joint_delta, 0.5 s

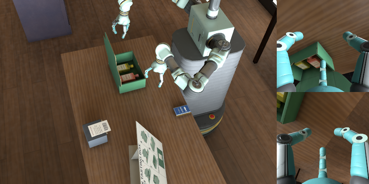R joints 116 45 -113 98 -102 88 -69, 543 -249 148, 17 9 -98, 5 -100 -8, 61, tips 0 -38 147, 33 19 147, -33 19 147. L joints 91 44 -76 121 -132 126 124, 437 193 133, 11 0 -99, -2 100 0, 101, tips 0 59 147, 51 -29 147, -51 -29 147. Torso joints 247. Base. Camera 906 1322 1586, -18 -58 -80, -96 29 1

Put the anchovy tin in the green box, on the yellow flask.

R500499500499500500500501t500500500i500500499m500500500 L489746524614550474383501t500500500i500500500m500500500 B500500500
